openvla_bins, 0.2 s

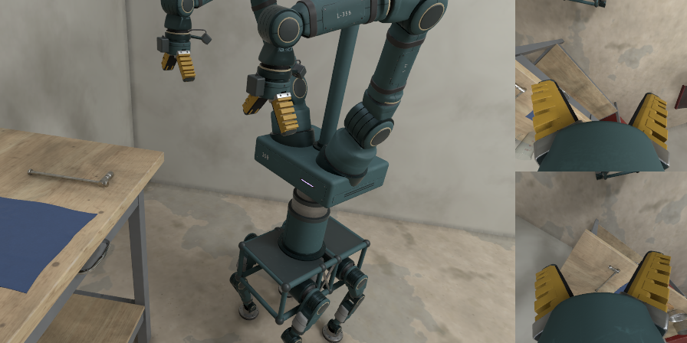R -231 -279 1082, -10 87 48, 61 43 -66, 87. L 22 -102 796, -10 87 48, 61 43 -66, 87. Camera 1474, 10 -87 -48

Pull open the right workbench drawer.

128 128 128 128 128 128 138 128 128 128 128 128 128 137
